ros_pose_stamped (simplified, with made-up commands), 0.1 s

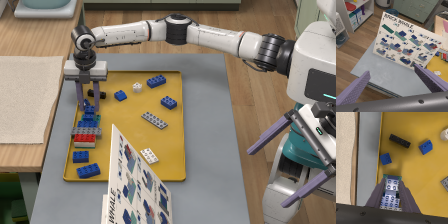R 271 -751 56, 0 0 -100, -47 88 0, 37. L 541 -53 323, 38 -53 -76, -51 -81 30, 128. Base. Camera 1401 172 1185, -68 -38 -62, -49 87 1
right_pose: {position: {x: 0.2707, y: -0.7514, z: 0.0556}, orientation: {x: -0.243, y: 0.970, z: -0.001, w: 0.001}}
right_gripper: {position: 0.0374}
left_pose: {position: {x: 0.5408, y: -0.0529, z: 0.3231}, orientation: {x: 0.914, y: -0.214, z: 0.260, w: 0.226}}
left_gripper: {position: 0.1280}
base: {forward: 0.0000, left: 0.0000, turn_left: 0.000}

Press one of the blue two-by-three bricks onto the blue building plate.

right_pose: {position: {x: 0.2686, y: -0.7501, z: 0.0669}, orientation: {x: -0.247, y: 0.969, z: -0.001, w: 0.001}}
left_pose: {position: {x: 0.5407, y: -0.0528, z: 0.3230}, orientation: {x: 0.914, y: -0.214, z: 0.260, w: 0.226}}
